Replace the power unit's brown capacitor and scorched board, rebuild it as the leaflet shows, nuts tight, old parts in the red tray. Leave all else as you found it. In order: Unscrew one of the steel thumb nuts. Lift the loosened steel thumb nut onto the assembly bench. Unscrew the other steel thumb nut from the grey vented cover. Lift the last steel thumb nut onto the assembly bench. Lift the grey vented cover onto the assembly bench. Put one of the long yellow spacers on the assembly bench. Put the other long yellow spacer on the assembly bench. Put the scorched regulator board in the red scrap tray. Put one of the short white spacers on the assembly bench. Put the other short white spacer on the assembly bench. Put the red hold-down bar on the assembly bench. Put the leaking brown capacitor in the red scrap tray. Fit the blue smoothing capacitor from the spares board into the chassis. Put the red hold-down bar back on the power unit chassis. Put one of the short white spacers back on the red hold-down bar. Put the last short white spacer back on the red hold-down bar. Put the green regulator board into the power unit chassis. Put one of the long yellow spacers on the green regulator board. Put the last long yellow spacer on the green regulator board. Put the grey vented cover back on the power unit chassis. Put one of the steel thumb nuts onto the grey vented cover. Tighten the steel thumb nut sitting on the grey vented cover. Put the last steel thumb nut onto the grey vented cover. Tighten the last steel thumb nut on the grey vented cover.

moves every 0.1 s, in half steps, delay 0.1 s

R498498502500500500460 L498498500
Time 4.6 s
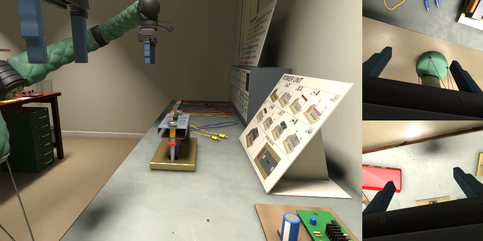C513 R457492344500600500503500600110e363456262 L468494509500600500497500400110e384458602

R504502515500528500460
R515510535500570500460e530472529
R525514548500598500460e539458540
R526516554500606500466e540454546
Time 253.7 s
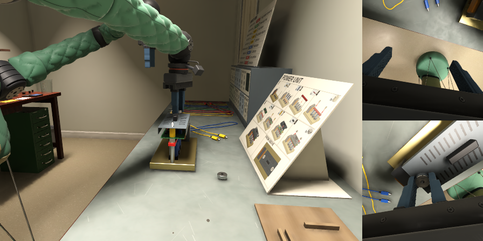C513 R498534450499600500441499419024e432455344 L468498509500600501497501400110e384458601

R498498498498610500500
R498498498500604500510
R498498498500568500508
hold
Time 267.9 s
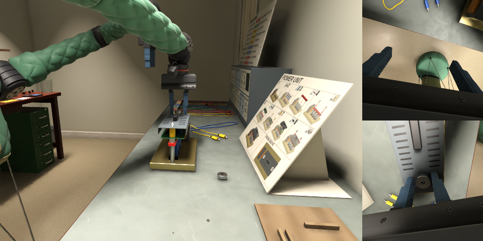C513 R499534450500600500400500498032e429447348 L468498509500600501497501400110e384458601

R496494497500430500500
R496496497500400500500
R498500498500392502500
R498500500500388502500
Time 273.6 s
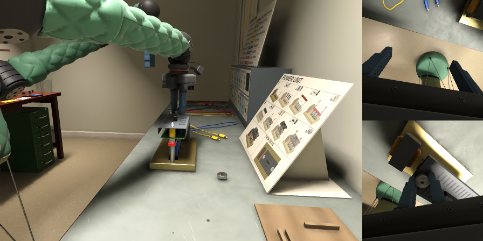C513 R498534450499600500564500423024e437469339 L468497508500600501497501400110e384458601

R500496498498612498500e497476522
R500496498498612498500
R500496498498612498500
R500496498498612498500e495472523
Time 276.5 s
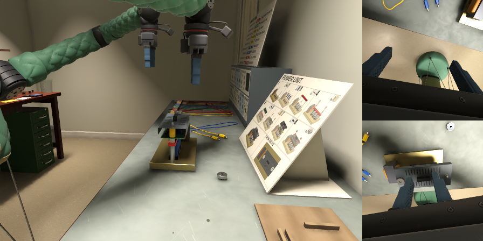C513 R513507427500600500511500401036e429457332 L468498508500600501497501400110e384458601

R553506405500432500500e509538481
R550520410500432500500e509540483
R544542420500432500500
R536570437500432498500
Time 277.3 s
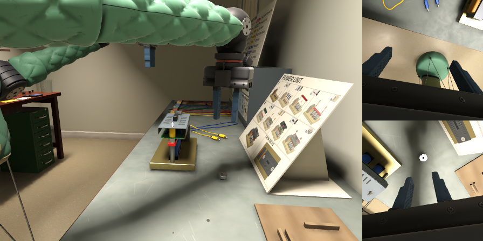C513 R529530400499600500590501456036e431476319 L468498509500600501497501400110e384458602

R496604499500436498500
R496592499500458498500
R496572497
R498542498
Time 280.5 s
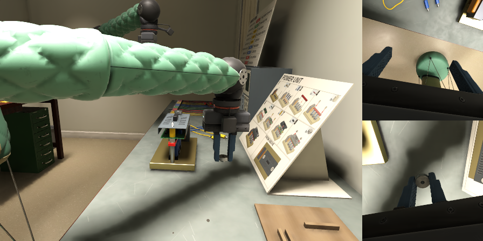C513 R529551400499600500599501513024e433490316 L468498509500600501497501400110e384458602

R488392502500394500500e500472514
R470398510500394500500e497474508
R453410515500394500500e492476499
R430428522500392500500
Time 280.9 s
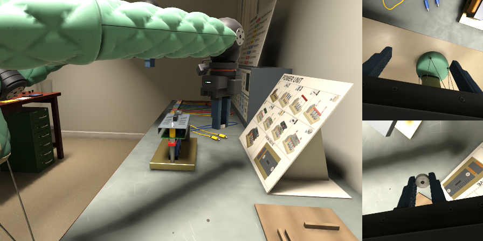C513 R525530401500600499562501578024e431482316 L468498509500600501497501400110e384458602

R413450530502390500500
R404474532502394500500
R402490532500398502500e492510483
R412496532500410502500e497508492
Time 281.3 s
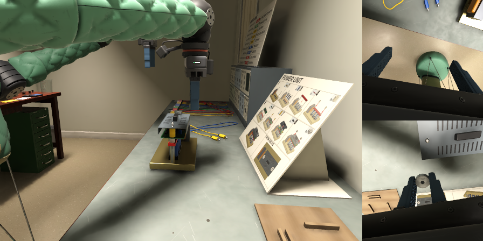C513 R507521408501600500488500599024e427479310 L468498509500600501497501400110e384458602

R429498526500428502500
R460500512500458500500
R483500504
hold
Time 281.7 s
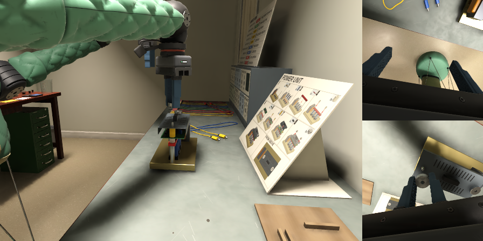C513 R495521412501600500447501585024e426480307 L468498509500600501497501400110e384458602

hold
R496516499
R496534499
R496544497
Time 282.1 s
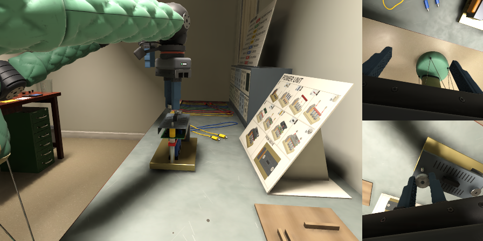C513 R495524412500600500447500585024e426481307 L468498509500600501497501400110e384458602

R497540495
R498528498
R498516498
hold
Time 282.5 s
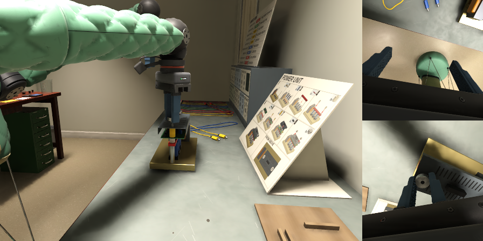C513 R495532412500600500447500585024e426485306 L468498509500600501497501400110e384458602

R496500497
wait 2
R498502500
R498506500502508502500
R498506498502546502500e506498511
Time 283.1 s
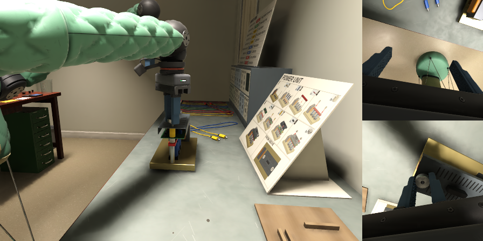C513 R495532412501600500447500585024e426486306 L468498509500600501497501400110e384458602

R498502498500586500500
R498500500500606500500
R498500500500612500500
R498500500500612500500e503490508
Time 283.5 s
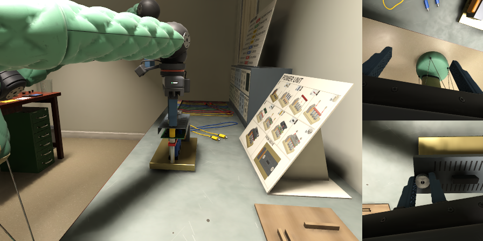C513 R495533412500600500506500600024e426483306 L468498509500600501497501400110e384458602

R498500500500614500500
R498500500500614500500e502484510
R498500500500612500500
R498500500500612500500
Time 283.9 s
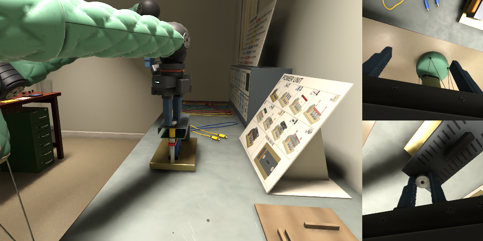C513 R495533412500600500571500571024e425480306 L468498509500600501497501400110e384458602

R498500500500614500500e502486512
R498500500500610500500
R498500500500612500500
R498500500500610500500e504484515
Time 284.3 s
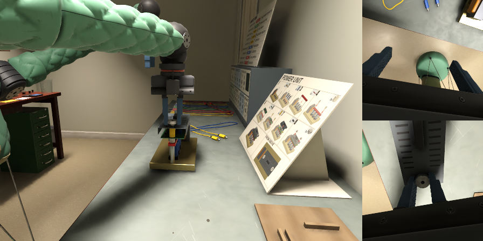C513 R495533412500600500599500486024e424474307 L468498509500600501497501400110e384458602

R498500500500612500500
R498500500500610500500
R500500500500614500500e504482517
R500500500500614500500
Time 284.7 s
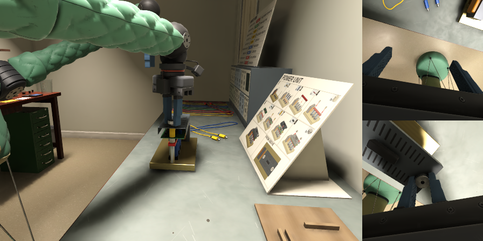C513 R495533412500600500567500425024e423471308 L468498509500600501497501400110e384458602

R500500500500612500500
R498500498500610500500e502478516
R498500498500612500500
R498500498500614500500
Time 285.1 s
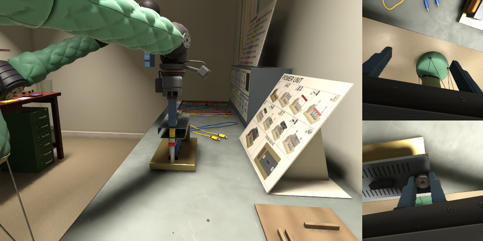C513 R495533412500600500491500400024e422465309 L468498509500600501497501400110e384458602

R498500498500610500500
R498500500500610500500e501474522
R498500500500612500500
R498500500498612500500
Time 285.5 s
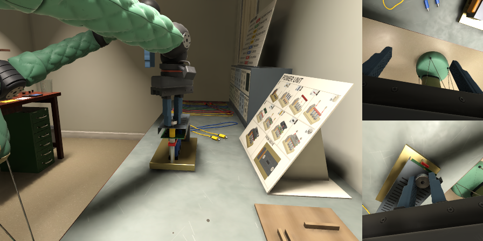C513 R495533412500600500420500439024e420458311 L468498509500600501497501400110e384458602

R498500498498606500508
R498500498500566500500
hold
hold
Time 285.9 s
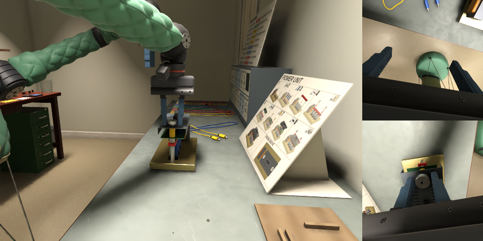C513 R495534412499600500400499505032e418452314 L468498509500600501497501400110e384458602

R498496498500492498500
R496496499500454498500e511518506
R496496499500414500500
R498498498500392500500
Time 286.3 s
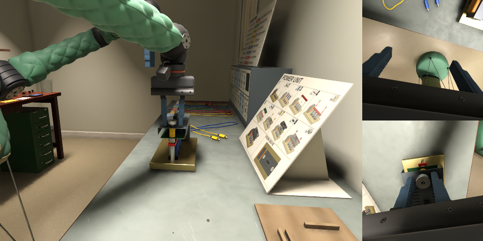C513 R495534412500600500400500492032e418453314 L468498509500600501497501400110e384458602

R500498498500388500500
R498498498500388500500e519540497
R496496497500388500500
R496496497500388500500
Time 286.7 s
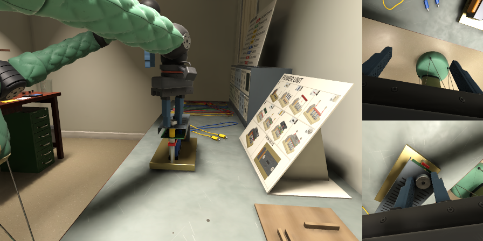C513 R495534412500600500436500423032e420460311 L468498508500600501497501400110e384458601

R498498500500388500500e516536500
R498498500500388500500
R498496498500386500500
R498498498502388500500e514536500
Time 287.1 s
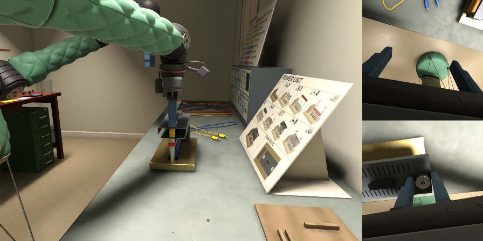C513 R495534412500600499512499401032e422466309 L468498509500600501497501400110e384458602

R498498498502386500500
R498498498500388500500
R498498498500390500500e512528504
R496498499500388500500
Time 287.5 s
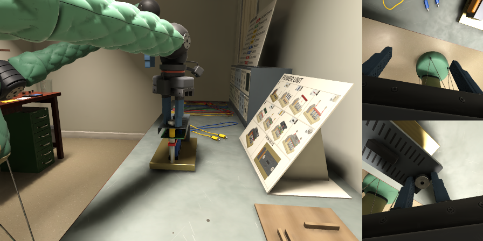C513 R495534412500600500581500441032e424472307 L468498509500600501497501400110e384458602

R496496499500388500500
R498498498500390500500
R498498498502388500500e511526506
R498498498502390500500
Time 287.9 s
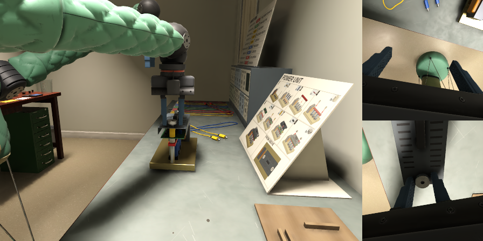C513 R495534412500600500598500519032e425477307 L468498509500600501497501400110e384458602

R498496500500386500500
R498498498500386500500
R498498498500386500500e511524508
R496498497500390500500
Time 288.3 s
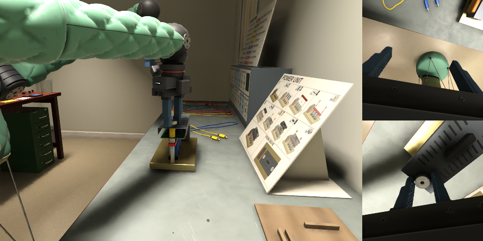C513 R495534412500600500553500585032e426482306 L468498509500600501497501400110e384458602

R496496499500390500500
R498498498500388500500e511526508
R498496498500394500500
R498498498500432500500
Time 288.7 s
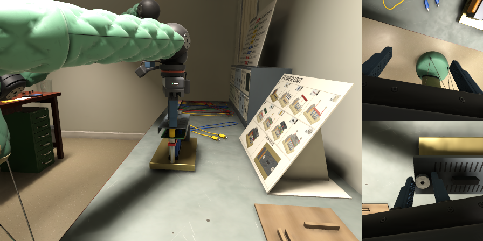C513 R495534412500600500475500597032e426485306 L468498509500600501497501400110e384458602

R498498498500476500500
hold
hold
R496496499
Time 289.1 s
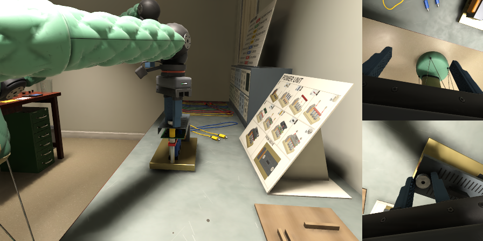C513 R495534412500600500447500585032e427487306 L468498509500600501497501400110e384458602

R496494499500500500489
hold
R498496498
hold
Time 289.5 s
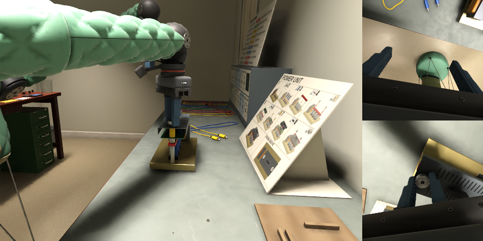C513 R495534412500600500447500585024e427487306 L468498509500600501497501400110e384458602

R498496498500508498500
R498496498500546498500e503496507
R498496498500586500500
R498496498500606500500e502484510
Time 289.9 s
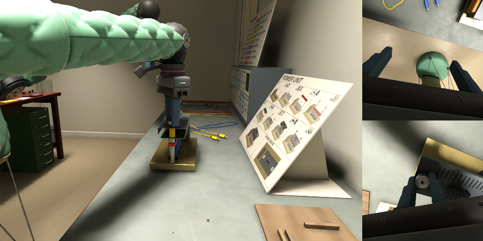C513 R495534412500600500467500594024e426485306 L468498509500600501497501400110e384458602

R498496498500612500500
R498496498500614498500
R498496498500612500500e502486510
R498496498500614500500
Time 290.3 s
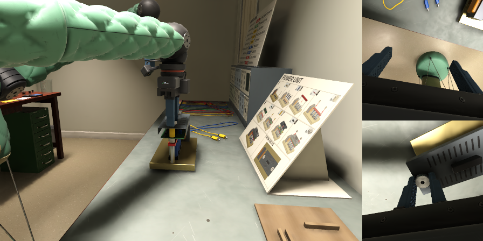C513 R495534412500600500546500589024e425481306 L468498509500600501497501400110e384458602

R498496498500612500500
R498496498500612500500
R498496498500614500500e502486510
R498496498498614500500
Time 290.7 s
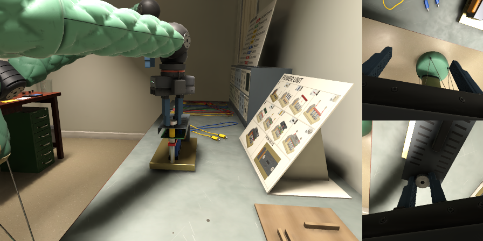C513 R495534412500600500593500538024e425479306 L468498509500600501497501400110e384458602

R498496498498612500500e502480514
R498496498500614500500
R498496498500614500500
R498496498500614500500e502478514
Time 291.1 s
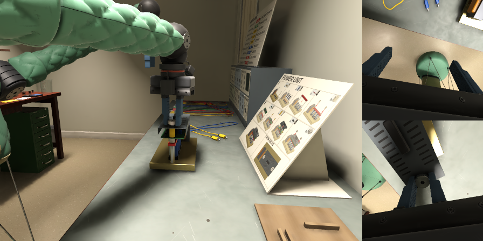C513 R495534412500600500586500448024e423473307 L468498509500600501497501400110e384458601

R498496498498612500500
R498496498498612500500
R498496498498612500500e502480516
R498496498500610500500
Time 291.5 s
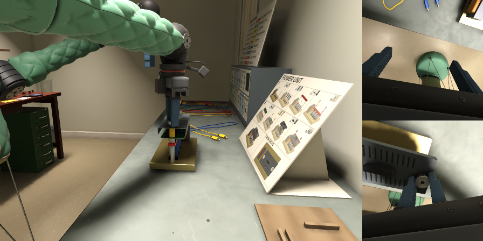C513 R495534412499600500530500404024e422468308 L468498509500600501497501400110e384458602

R498496498500612500500
R498496498498612500500e501474520
R498496498498610500500
R498496498498612500500
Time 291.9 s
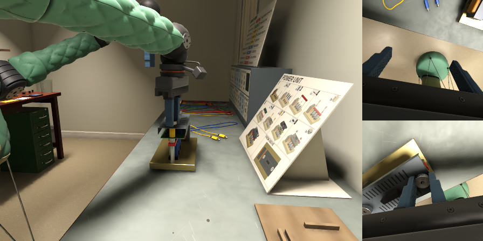C513 R495534412499600500451500413024e421462310 L468498509500600501497501400110e384458602

R498498498500614500500e498472524
R498498498500612500500
R498498498500606500510
R498496498498568500508
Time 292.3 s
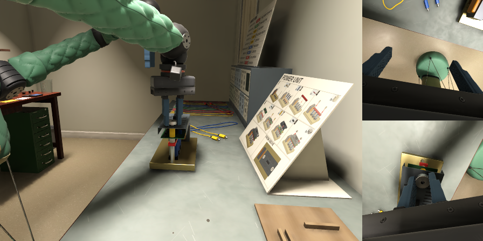C513 R495534412500600500401500485024e418453314 L468498509500600501497501400110e384458601

R498496498498526500500
hold
R496498497500492500500
R496496499500454500500
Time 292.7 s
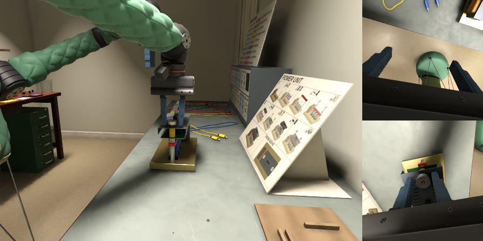C513 R495534412500600500400500506034e418452314 L468498509500600501497501400110e384458601

R498496500500414500500
R498498498502390500500e519542493
R499498496502388500500
R498498498500390500500
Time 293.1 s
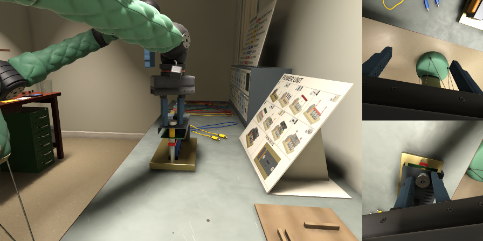C513 R495534412500600500411499454032e420457312 L468498509500600501497501400110e384458601

R498498500500386500500
R496498499500390500500e516540498
R498498498500390498500
R498496498500388500500e514534500
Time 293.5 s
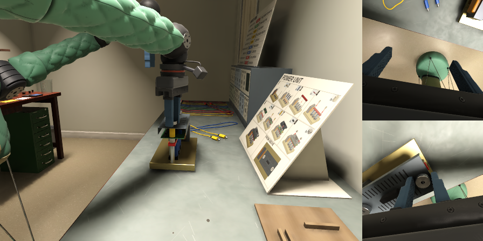C513 R495534412499600500472499404032e422464310 L468498509500600501497501400110e384458602

R498496498502388500500
R496498497502386500500e514532502
R496498497500388500500
R498498500500388500500
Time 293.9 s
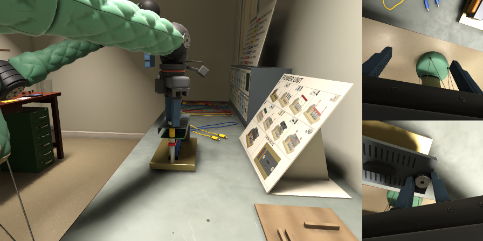C513 R495534412500600500551500414032e423470308 L468498509500600501497501400110e384458602

R498498500500388500500
R498498498500386500500e512530504
R498498498500390500500
R498496498500388500500
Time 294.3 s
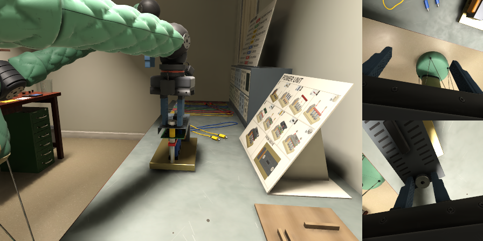C513 R495534412500600500598500478032e424475307 L468498509500600501497501400110e384458602

R498498500502388500500e512528504
R498498500502386500500
R496496497500388500500
R496498497500390500500e511526508
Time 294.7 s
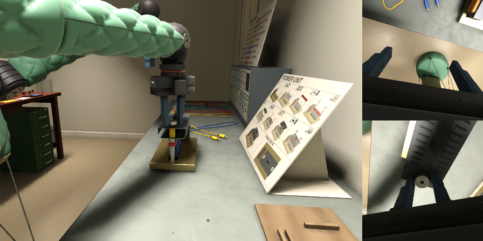C513 R495534412500600500582500557032e425479306 L468497509500600501497501400110e384458602

R498496498500390500500
R498498498500386500500
R498498498500388500500e511522508
R498498498500388500500
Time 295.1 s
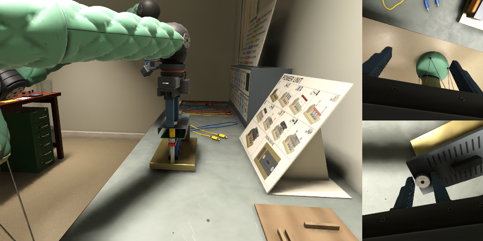C513 R495534412500600500505500600032e426485306 L468498509500600501497501400110e384458602

R498496500500394500500
R496498499500434500500
R498498498500476500500
hold
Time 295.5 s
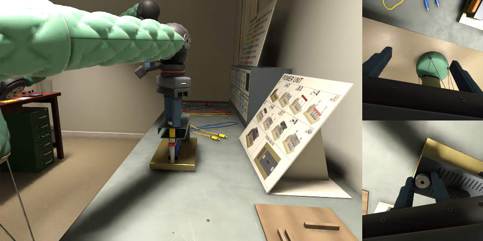C513 R495534412500600500448500585032e427487306 L468498509500600501497501400110e384458602

hold
hold
R496494497500500500489
hold
R498496500
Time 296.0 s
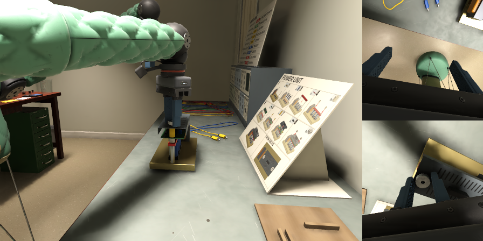C513 R495533412500600500447500585024e427487306 L468498509500600501497501400110e384458602

hold
R498496498500508498500
R498496498500546498500e503492508
R498498498500588500500
